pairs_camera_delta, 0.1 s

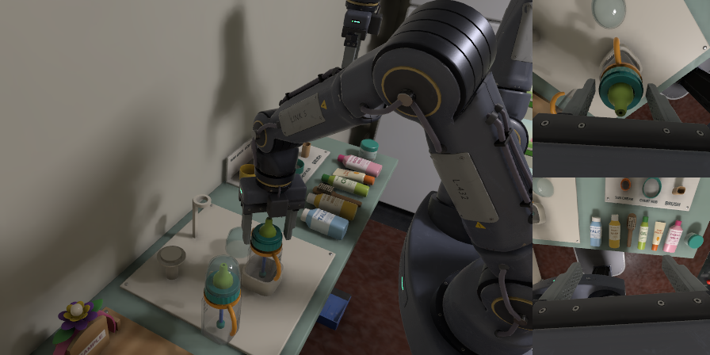R 178 -238 947, -9 83 56, 28 -52 81, 110. L 2 107 832, -9 82 56, 97 -7 25, 69. Camera 676, 9 -82 -56

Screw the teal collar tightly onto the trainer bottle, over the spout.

R: position x=+0 y=+0 z=+0 rotation rx=+0.1 ry=+0.0 rz=+0.1 | L: position x=+0 y=+0 z=+0 rotation rx=+2.2 ry=-23.1 rz=-15.7
